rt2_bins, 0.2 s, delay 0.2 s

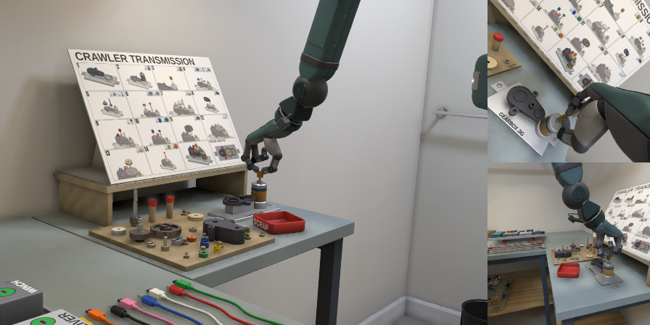R 604 -193 86, 2 -9 -100, 97 -26 4, 2, tips 18 33 107, 20 56 108, 6 45 62. Base. Camera 125 1036 336, 39 -91 -17, -92 -40 5

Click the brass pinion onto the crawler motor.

0 128 128 121 128 128 128 255 128 131 126 128 125 126 128 128 128 128 128 128
